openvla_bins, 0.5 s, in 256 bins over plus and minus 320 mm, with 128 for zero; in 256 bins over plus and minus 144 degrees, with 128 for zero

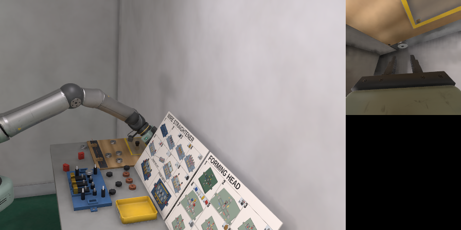R -42 163 1801, 69 70 17, 11 -34 94, 37. Base. Camera 807, 7 -94 -33

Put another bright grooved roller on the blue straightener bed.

129 131 129 127 127 127 87 128 128 128
